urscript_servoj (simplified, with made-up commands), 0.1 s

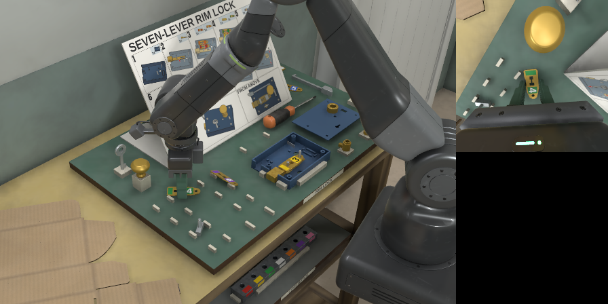R joints -20 48 92 0 41 -13, 537 103 855, 0 0 -100, 55 -84 0, 27. Torso joints 480. Base. Camera -36 885 1694, 40 -68 -61, -85 -52 2
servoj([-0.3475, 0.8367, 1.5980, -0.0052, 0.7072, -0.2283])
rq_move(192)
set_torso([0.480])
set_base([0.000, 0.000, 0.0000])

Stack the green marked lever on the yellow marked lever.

servoj([-0.3433, 0.7995, 1.6013, -0.0053, 0.7420, -0.2412])
rq_move(255)
set_base([0.000, 0.000, -0.0001])
